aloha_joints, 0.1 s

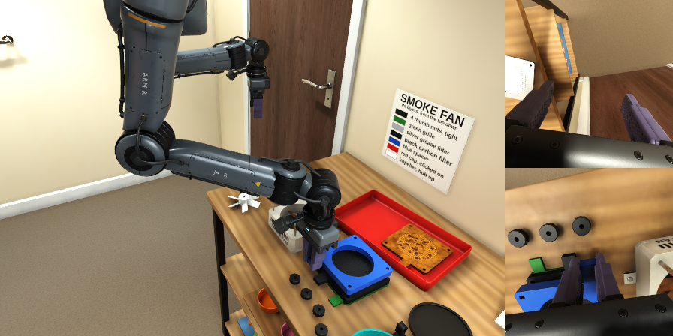R joints -20 -3 7 99 4 -79 -31, 300 -280 850, -1 0 -100, -34 94 0, 21. L joints -31 -8 14 129 5 -97 -21, 240 314 991, 0 0 -100, 0 100 0, 94. Torso joints 727. Base. Camera 89 -836 1482, 10 84 -54, 99 -12 0
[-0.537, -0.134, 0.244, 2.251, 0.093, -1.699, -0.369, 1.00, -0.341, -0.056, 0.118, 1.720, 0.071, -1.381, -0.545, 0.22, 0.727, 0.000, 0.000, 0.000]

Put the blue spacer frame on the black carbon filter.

[-0.536, -0.134, 0.244, 2.250, 0.093, -1.700, -0.370, 1.00, -0.329, -0.055, 0.120, 1.667, 0.067, -1.333, -0.542, 0.00, 0.727, 0.000, 0.000, 0.000]
